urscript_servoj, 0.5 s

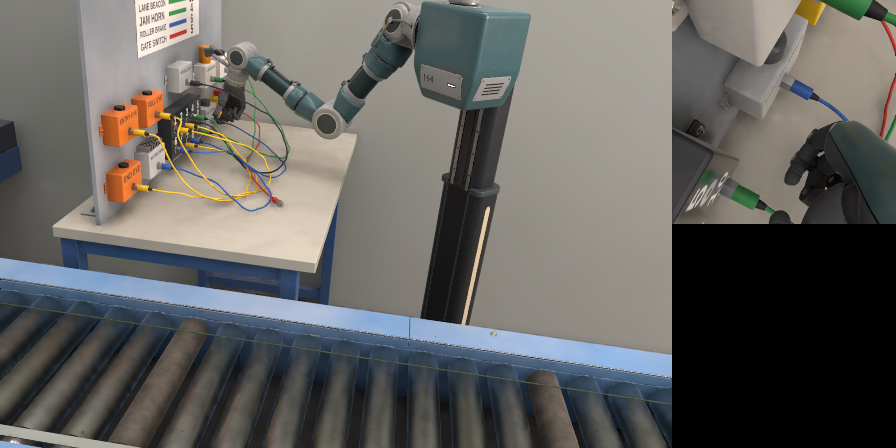R joints 13 28 53 89 2 -102 84, 364 -632 948, 55 16 -82, -55 -67 -50, 12, tips 17 28 106, 18 67 107, 6 44 74, -10 41 65, -22 39 59. Torso joints 803. Base. Camera 1139 988 1486, -56 -71 -43, -81 58 9
servoj([0.2301, 0.4930, 0.9254, 1.5457, 0.0351, -1.7829, 1.4597])
rq_move(223)
set_thumb([0.017, 0.028, 0.106])
set_index([0.018, 0.067, 0.107])
set_middle([0.006, 0.044, 0.074])
set_ring([-0.010, 0.041, 0.065])
set_little([-0.022, 0.039, 0.059])
set_torso([0.803])
set_base([0.000, 0.000, 0.0000])

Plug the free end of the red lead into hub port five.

servoj([0.0638, 0.4183, 1.0710, 1.8510, 0.2809, -1.7961, 1.1538])
set_ring([-0.010, 0.040, 0.066])
set_little([-0.021, 0.039, 0.059])
set_base([0.000, 0.000, 0.0001])
